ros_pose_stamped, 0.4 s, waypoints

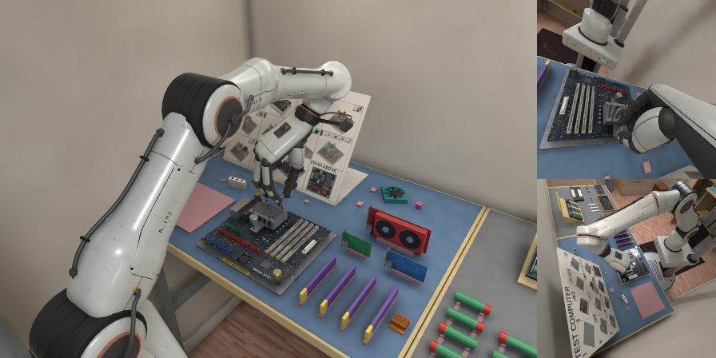R 570 215 76, -1 -1 -100, -96 28 0, 9, tips 20 51 177, 34 81 178, 9 81 178, -15 61 80, -31 60 72. Base. Camera 65 -424 667, 49 67 -56, 79 -61 -4
pose: {position: {x: 0.5703, y: 0.2149, z: 0.0758}, orientation: {x: 0.600, y: -0.800, z: 0.001, w: 0.005}}
gripper: {position: 0.0087}
thumb: {thumb_x: 0.0204, thumb_y: 0.0511, thumb_z: 0.1767}
index: {index_x: 0.0342, index_y: 0.0809, index_z: 0.1779}
middle: {middle_x: 0.0090, middle_y: 0.0813, middle_z: 0.1777}
ring: {ring_x: -0.0148, ring_y: 0.0611, ring_z: 0.0795}
little: {little_x: -0.0314, little_y: 0.0600, little_z: 0.0723}
base: {forward: 0.0000, left: 0.0000, turn_left: 0.000}

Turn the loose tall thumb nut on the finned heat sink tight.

pose: {position: {x: 0.5705, y: 0.2143, z: 0.0748}, orientation: {x: 0.611, y: -0.792, z: 0.002, w: -0.002}}
gripper: {position: 0.0000}
thumb: {thumb_x: 0.0195, thumb_y: 0.0510, thumb_z: 0.1767}
index: {index_x: 0.0342, index_y: 0.0819, index_z: 0.1779}
middle: {middle_x: 0.0090, middle_y: 0.0823, middle_z: 0.1777}
ring: {ring_x: -0.0151, ring_y: 0.0616, ring_z: 0.0792}
little: {little_x: -0.0308, little_y: 0.0599, little_z: 0.0723}
